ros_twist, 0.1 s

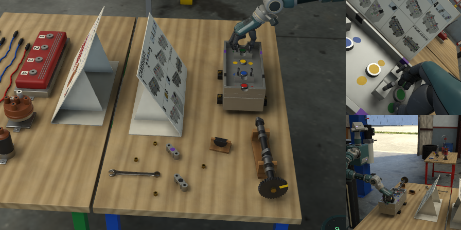R 580 -441 115, 0 0 -100, 99 17 0, 33, tips 15 22 124, 24 70 125, 6 70 125, -10 42 57, -22 41 51. Base. Camera 743 1415 1308, 5 -77 -64, -100 -6 0

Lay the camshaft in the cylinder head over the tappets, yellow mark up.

twist: {linear: {x: 0.000, y: 0.000, z: 0.000}, angular: {x: 0.00, y: 0.00, z: 0.00}}
gripper: {position: 0.036}
thumb: {thumb_x: 0.001, thumb_y: -0.011, thumb_z: 0.000}
index: {index_x: 0.000, index_y: 0.000, index_z: 0.000}
middle: {middle_x: 0.000, middle_y: 0.010, middle_z: 0.000}
ring: {ring_x: 0.000, ring_y: -0.011, ring_z: 0.026}
little: {little_x: 0.004, little_y: -0.001, little_z: 0.012}
cmd_vel: {linear: {x: 0.000, y: 0.000}, angular: {z: 0.00}}
